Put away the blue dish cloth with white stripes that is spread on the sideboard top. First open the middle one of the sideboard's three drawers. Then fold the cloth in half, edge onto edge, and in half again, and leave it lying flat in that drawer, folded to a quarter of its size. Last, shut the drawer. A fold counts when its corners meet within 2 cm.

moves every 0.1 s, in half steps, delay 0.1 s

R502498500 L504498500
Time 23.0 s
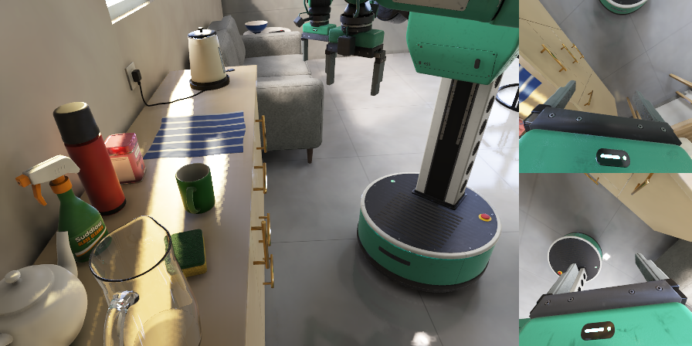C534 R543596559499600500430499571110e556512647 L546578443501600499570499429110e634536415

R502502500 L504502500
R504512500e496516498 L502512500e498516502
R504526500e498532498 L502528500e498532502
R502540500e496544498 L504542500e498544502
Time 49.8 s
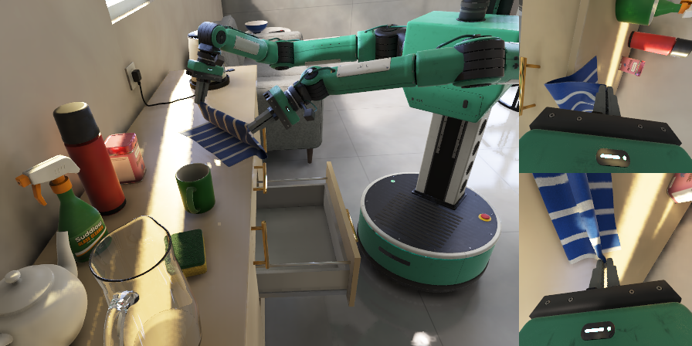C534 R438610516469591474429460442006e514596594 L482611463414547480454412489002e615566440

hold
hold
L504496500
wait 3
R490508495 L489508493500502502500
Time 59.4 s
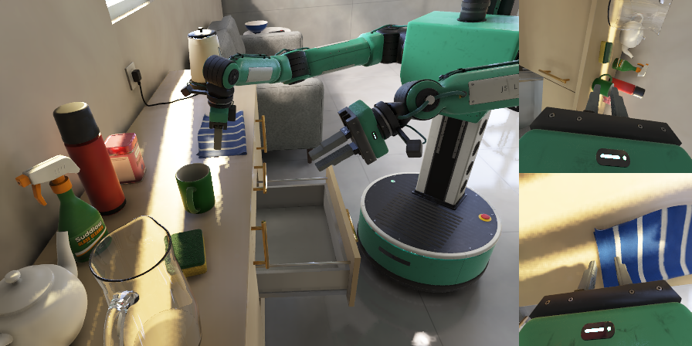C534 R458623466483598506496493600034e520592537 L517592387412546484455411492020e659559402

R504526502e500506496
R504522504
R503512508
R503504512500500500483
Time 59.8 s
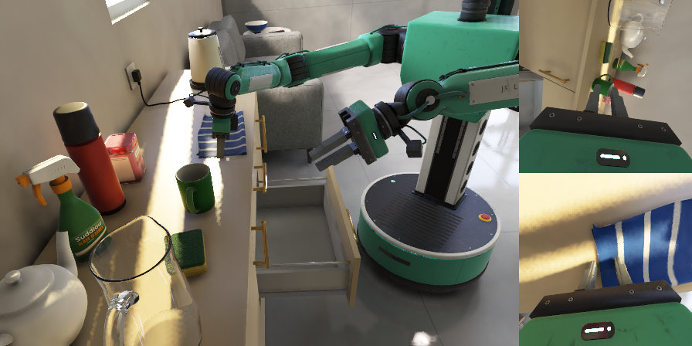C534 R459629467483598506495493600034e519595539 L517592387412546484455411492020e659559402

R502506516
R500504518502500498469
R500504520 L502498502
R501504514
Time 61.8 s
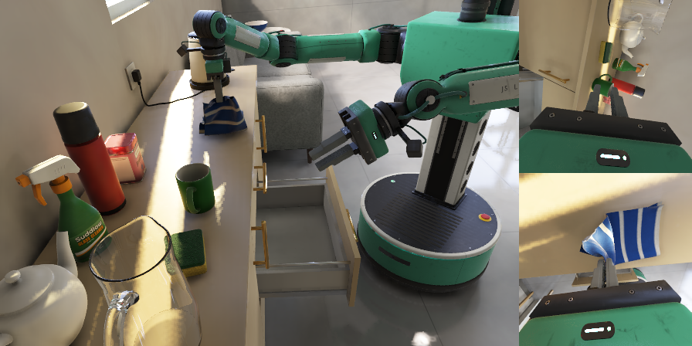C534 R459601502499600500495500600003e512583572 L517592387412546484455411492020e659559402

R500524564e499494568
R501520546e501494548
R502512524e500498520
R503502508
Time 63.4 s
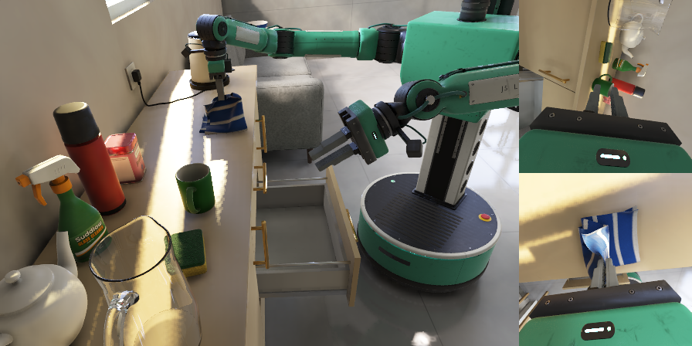C534 R458607516500600500495500600003e512583585 L517592387412546484455411492020e659559401

R493552552
R494558558
R497556550
R498550538
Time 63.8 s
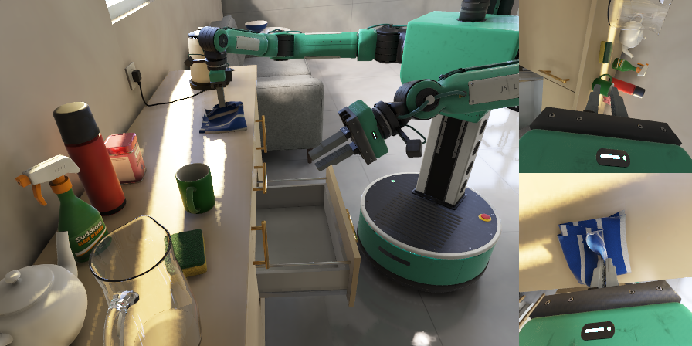C534 R457617525500600500495500600003e513587594 L517592387412546484455411492020e659559401

R499542528
R502534520500500500527
R503518510
hold
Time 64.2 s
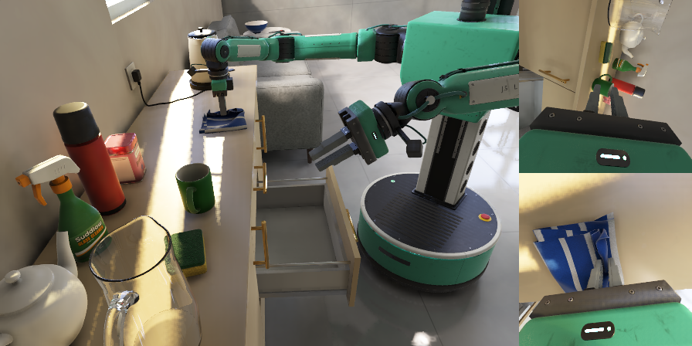C534 R456626531500600500495500600030e515592601 L517592387412546484455411492020e659559401

hold
R502496502502500500500
R502496520508500501500
R500492540518500502500
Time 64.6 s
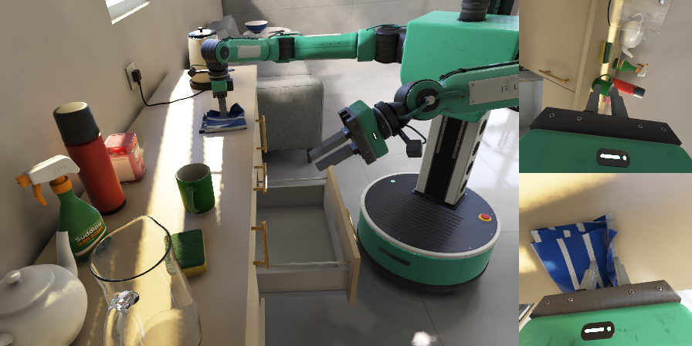C534 R456626532500600502495498600030e515592601 L517592387412546484455411492020e659559401

R499482552524500500500e500484500
R499470548522500500500e496480496
R501446526514500501500e497476488
R504432504506498503510
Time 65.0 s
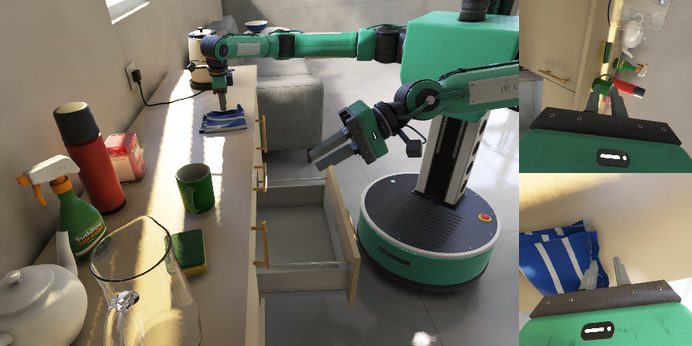C534 R455620541499599517495483598030e515588602 L517592387412546484455411492020e659559401

R511450493506490505500
R517478490507478507519
R525496486509464509500
R532496483511454513522
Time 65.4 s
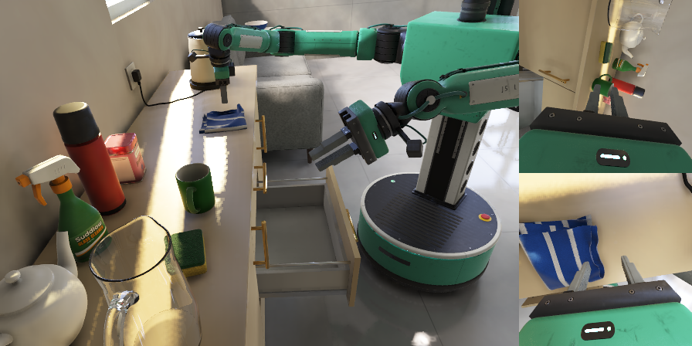C534 R458614540493598520484479597059e515586601 L517592387412546484455411492020e659559401

R538496478515446516500
R541494476517442516521
R541496474515438516500
R541498474514438518506e506494519
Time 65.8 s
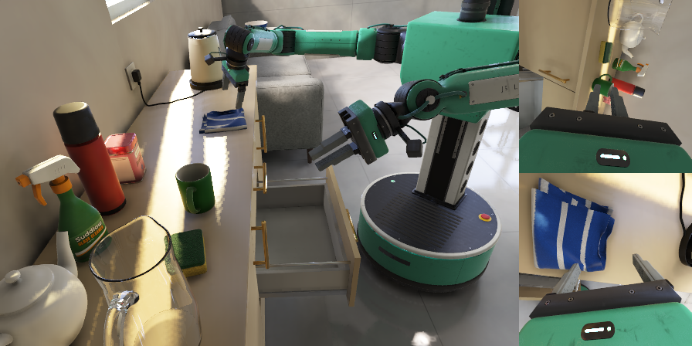C534 R466614534471593523447464577101e516586605 L517592387412546484455411492020e659559401

R543506474514440518500
R543512472516440518500
R543518470517440516500
R541520470515440516500
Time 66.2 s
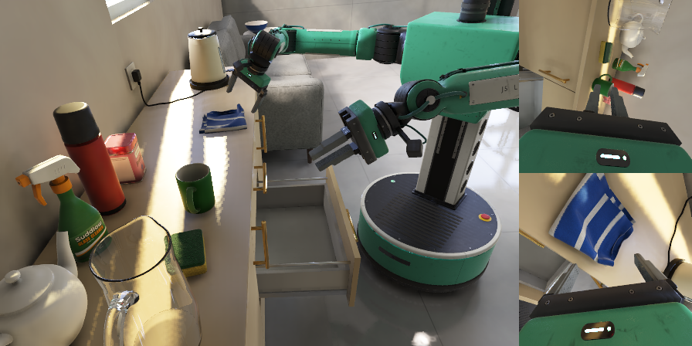C534 R474616528450585516425448542107e518586610 L517592387412546484455411492020e659559402

R541518472513442515500
R539518474513446515500
R534514477511456511500
R526510480509466509500
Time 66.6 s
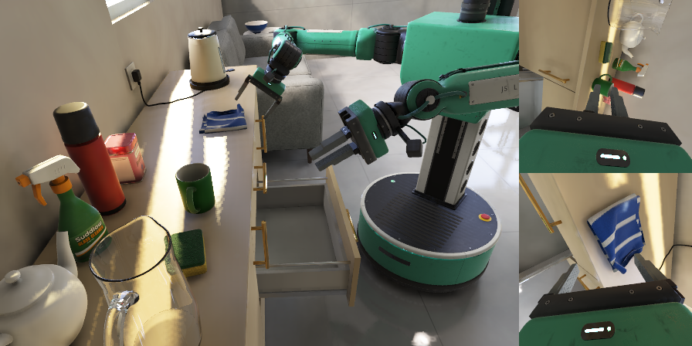C534 R481620523439579503422439510107e519588613 L517592387412546484455411492020e659560402

R517506488505478507500
R511504493502488502500
hold
R504498500500498500500
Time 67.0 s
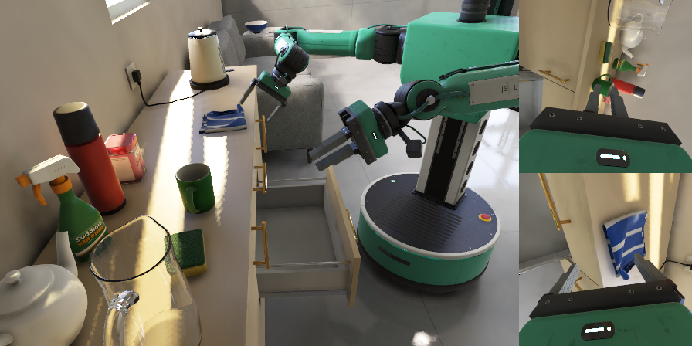C534 R484622521436577497423436496107e520589615 L517592387412546484455411492020e659560402

hold
hold
R487514505500498500497
R475534510500496500500
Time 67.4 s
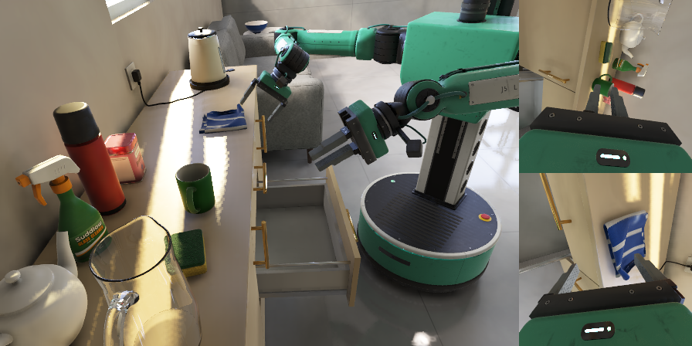C534 R483623521436577496423436495104e520589616 L517592387412546484455411492020e659560402

R471546511500496500500e506508517
R477548510500496502500e505506511
R487542505
R496536502500498500500
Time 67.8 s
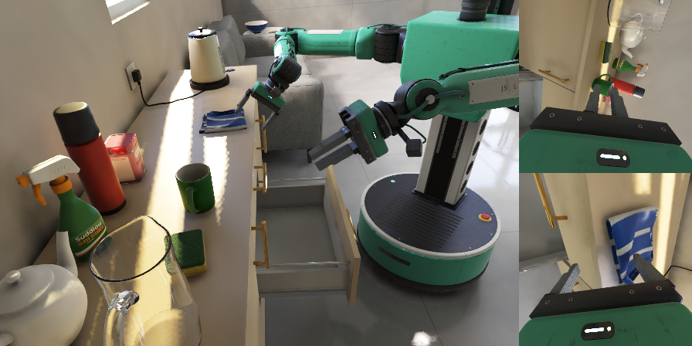C534 R478633523436576495424435493104e521591619 L517592387412546484455411492020e659559401

R506526501500500500500
R518518502500500504500
R532510503499500506500
R542504504499500506497
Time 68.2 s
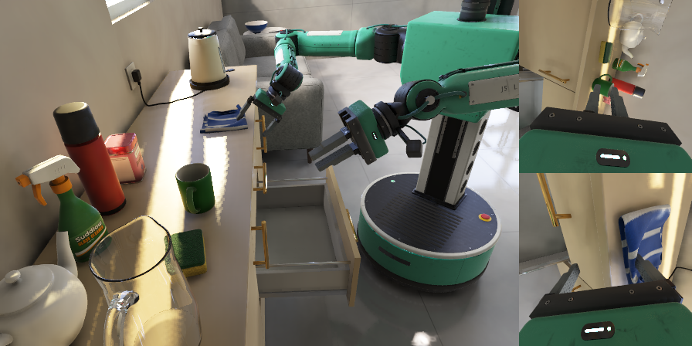C534 R480637523434575494426433493104e521592619 L517592387412546484455411492020e659559401

R546504505499500506500
R546506505500500504500
R544506504500500504500
R536502506
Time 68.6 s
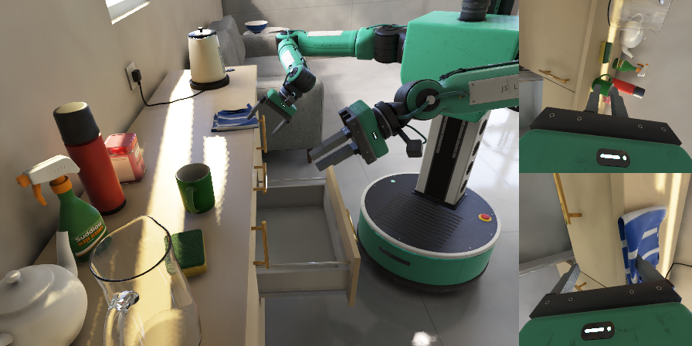C534 R488638524430571493429430494102e522593620 L517592387412546484455411492020e659559401

R508484501502500500500
R480466498500500500460
R466452497500500500500
R468452497
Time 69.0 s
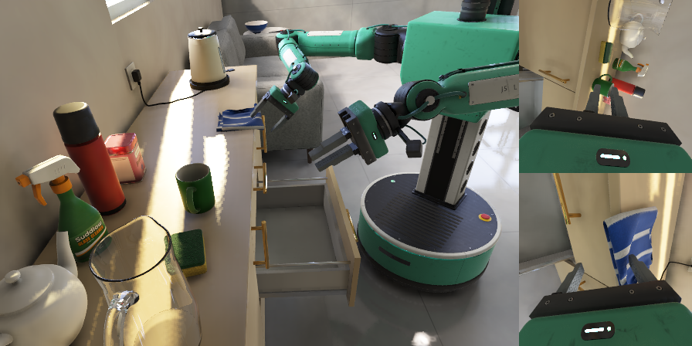C534 R488634524429570493430429494076e522592620 L517592387412546484455411492020e659559401

R480468498
hold
hold
R502496500500500500468
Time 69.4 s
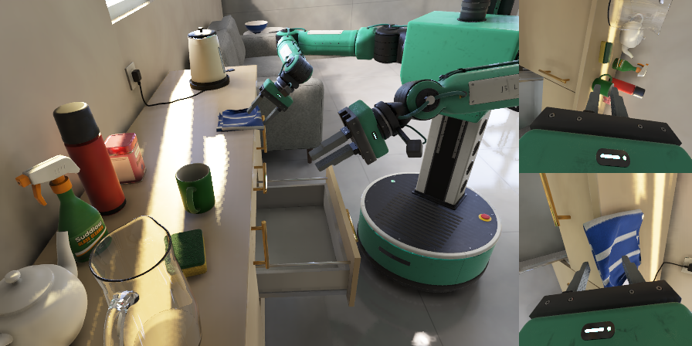C534 R484629523430571494430429494062e522591620 L517592387412546484455411492020e659559401

hold
hold
hold
R504498500500500500470
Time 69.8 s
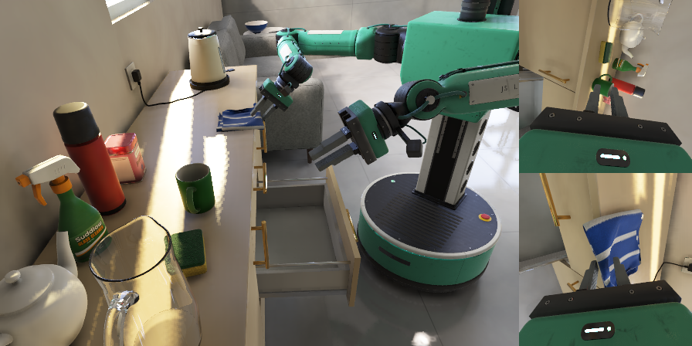C534 R484629523430571494429429494030e522591620 L517592387412546484455411492020e659559401

R506498501
R508498501
hold
R504496500
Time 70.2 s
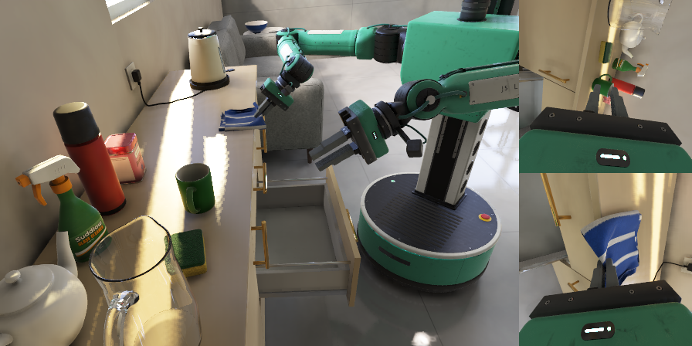C534 R485628523430571493430429494004e522591620 L517592387412546484455411492020e659559401

R508476501
R512454501500500498500e496484496
R514436501501500486500e497478492
R514432501503502472500e493474485 Le496502502
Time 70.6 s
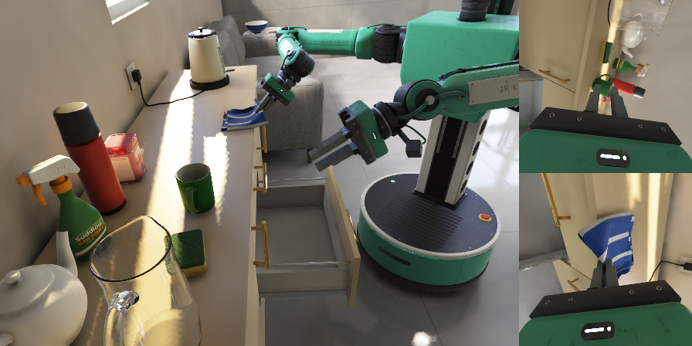C534 R486622524431572494428431493004e522589620 L517592387412546484455411492020e659559401

R514434499504502464500
R512438499504500462500
R512438499504500462500
R512440499504500464500
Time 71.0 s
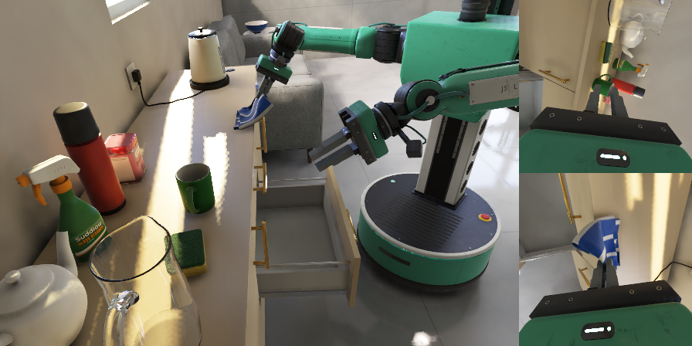C534 R489608524455589496411455492004e520583616 L517592387412546484455411492020e659559402

R514440497504502462500
R517444496504506462500
R523456492501514468500
R531472487500522476500e493476471
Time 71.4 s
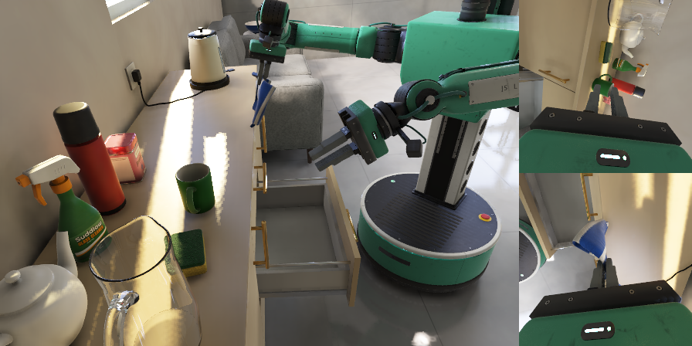C534 R492597523480598499402480496004e517579608 L517592387412546484455411492020e659559402

R536492481498532484500e496474478
R538508480497536492500e496486480
R538518480496538496500e496498483
R538518478498538496500
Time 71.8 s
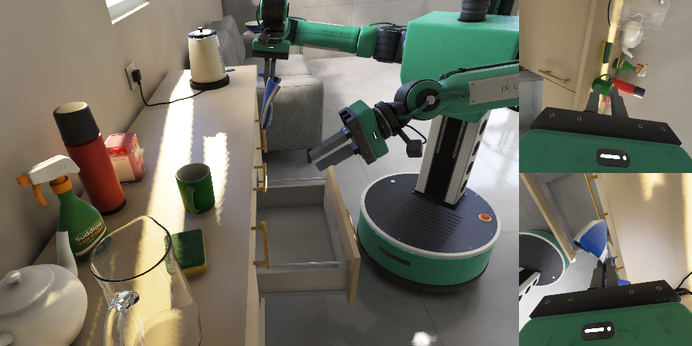C534 R499598519488599501403488521004e517576605 L517592387412546484455411492020e659559402

R538518478498540496500
R538518478496538498500
R538518478496538498500
R538518480498538498500
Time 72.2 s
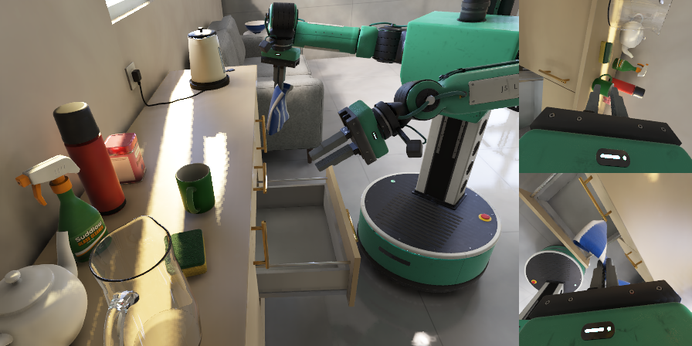C534 R507602514490600502412491547004e516577601 L517592387412546484455411492020e659559402

R534526479498538498500
R532536481496540498500
R530550485496540496500
R525564488498538496500e497518494
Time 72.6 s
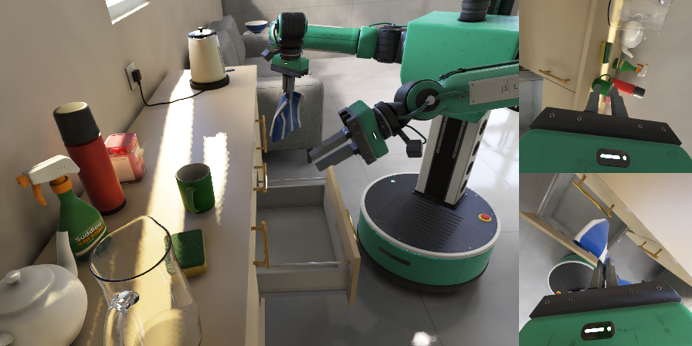C534 R513610510493600503429493570004e515579598 L517592387412546484455411492020e659559402

R519582490498538498500e498520502
R515596493496538498500
R510606497496536498500
R504610500498534498500
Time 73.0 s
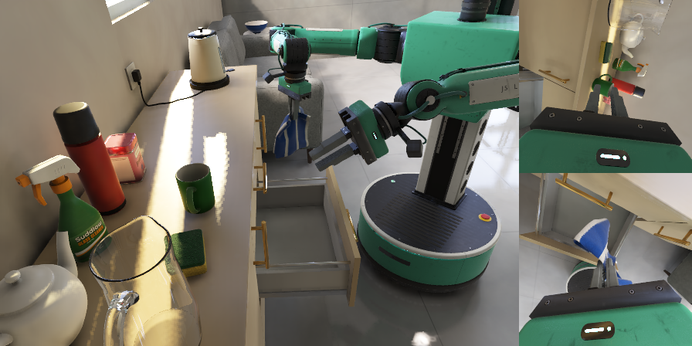C534 R516627508495600503448495585004e514583599 L517592387412546484455411492020e659559402

R504610500498532498500
R504612500496532498500
R502610500496532500500
R502610500498532500500
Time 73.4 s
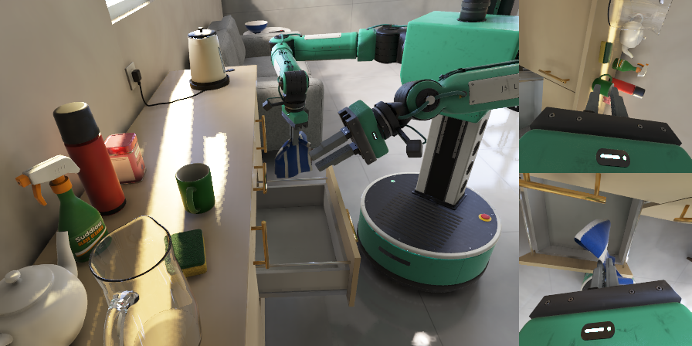C534 R516654508498600502473498596004e515594600 L517592387412546484455411492020e659559402

R504610498498532498500
R502608500498530498500
R500608502502526498500
R498610504508522501500
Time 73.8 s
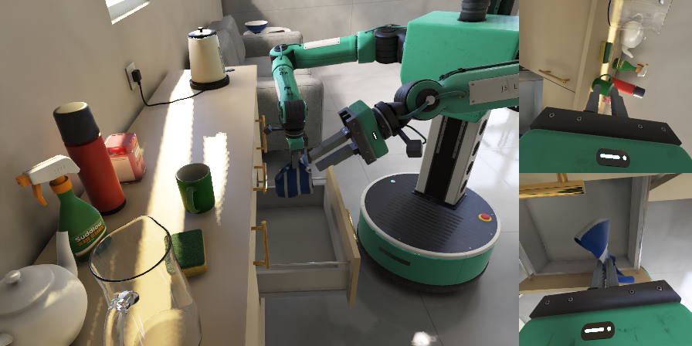C534 R516678508500600502494498600004e515604598 L517592387412546484455411492020e659559402

R494610503518514502500e497540447
R489602507524506500500
R489578505522502500500
R493554505516500502500
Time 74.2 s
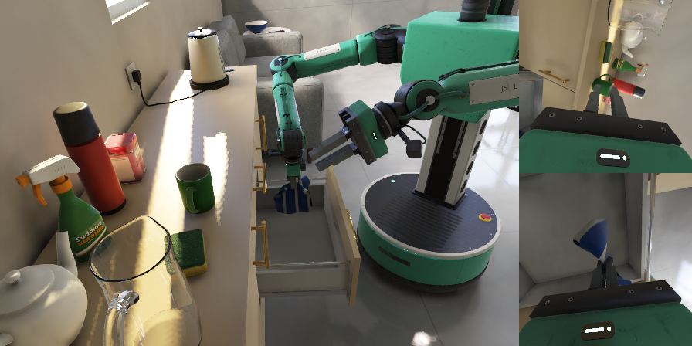C534 R514698509501599515501485599004e515610590 L517592387412546484455411492020e659559402

R498526504508500501500
hold
hold
hold
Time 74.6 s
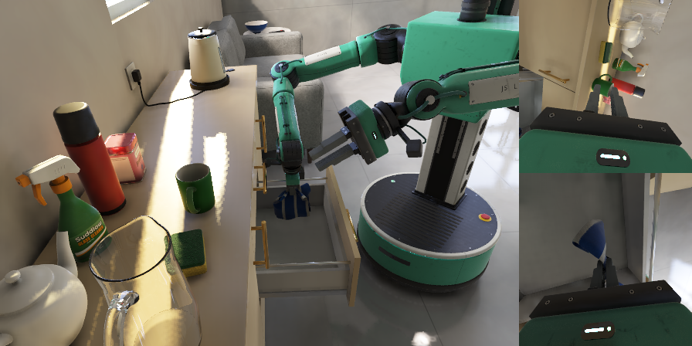C534 R513704510501598520501480598004e515614585 L517592387412546484455411492020e659559402

hold
hold
R500498500502500502500
hold
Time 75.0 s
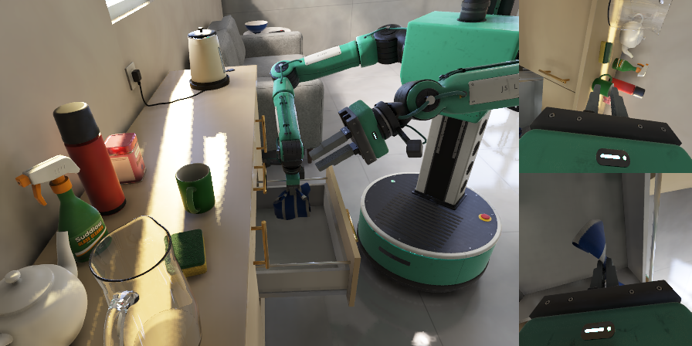C534 R513704510500598521501479598004e515614584 L517592387412546484455411492020e659559402

hold
hold
hold
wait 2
R502514484
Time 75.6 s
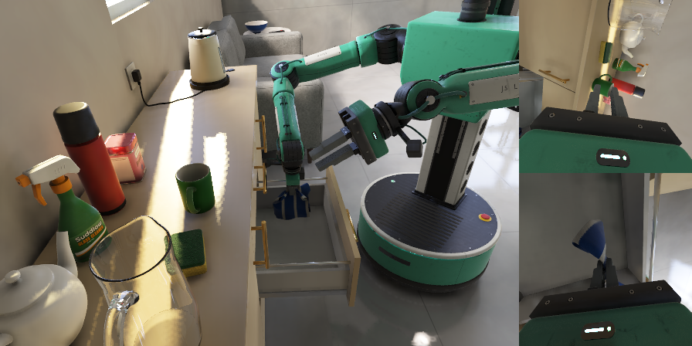C534 R513704509500598521501479598004e515614584 L517592387412546484455411492020e659559402

R502534464
R501550448
R500554438
R501552430e516534417
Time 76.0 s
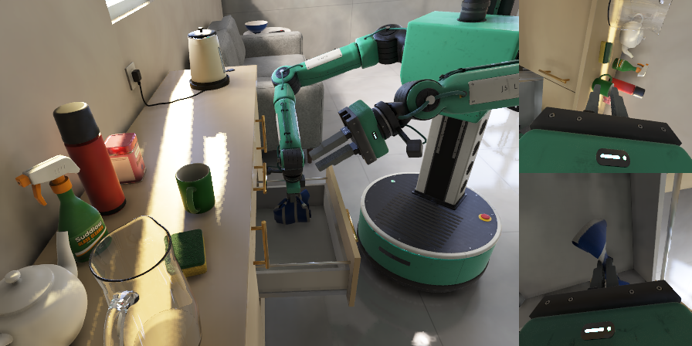C534 R513712501500598521501479598004e517621573 L517592387412546484455411492020e659559402

R499548426e521532414
R499546426e527534414
R501548428e533536413
R501552430
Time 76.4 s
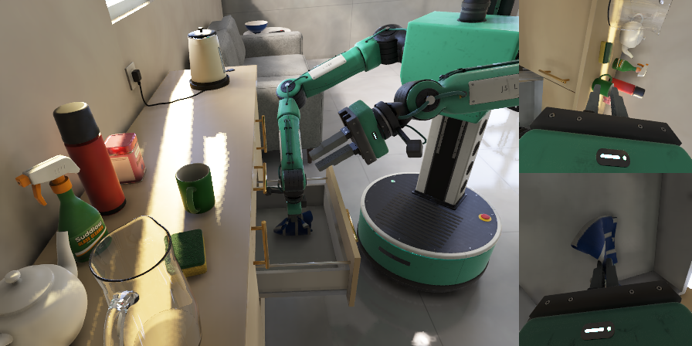C534 R513721488500598522501478598004e521626559 L517592387412546484455411492020e659559402

R501554434
R500554444
R501550454498500502500
R500542464
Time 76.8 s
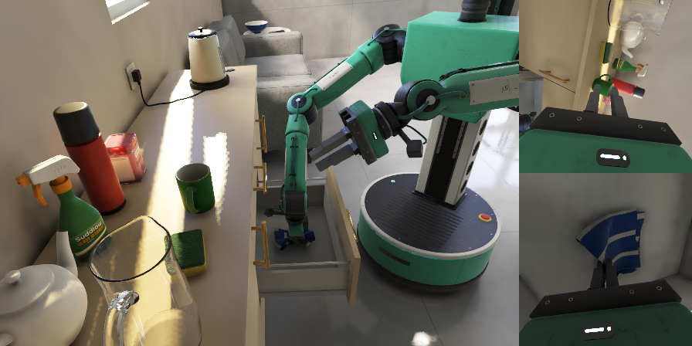C534 R513735473500598522501478598004e532636539 L517592387412546484455411492020e659559402

R501534474498500502531
R499518486
hold
hold
